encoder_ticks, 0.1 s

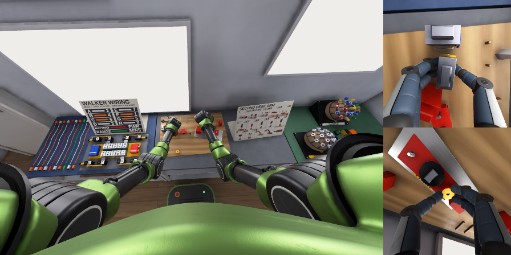R joints -14 15 71 -38 -72 -104, 579 -160 812, 0 2 -100, -59 80 2, 14, tips 0 -16 145, 12 15 146, -12 15 146. L joints -18 21 50 -35 -36 -158, 625 136 764, 6 34 -94, 98 -18 0, 13, tips 0 15 144, 12 -15 146, -12 -15 146. Torso joints 715. Base. Camera 100 -6 1703, 49 -4 -87, -8 -100 0
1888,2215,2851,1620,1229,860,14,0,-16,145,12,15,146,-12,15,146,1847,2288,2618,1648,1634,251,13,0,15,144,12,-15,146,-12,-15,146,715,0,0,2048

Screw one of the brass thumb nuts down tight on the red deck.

1879,2311,2709,1612,991,1224,0,0,-5,140,12,8,144,-12,10,143,1847,2288,2618,1649,1634,250,0,0,-12,130,12,13,132,-12,12,131,715,0,0,2048
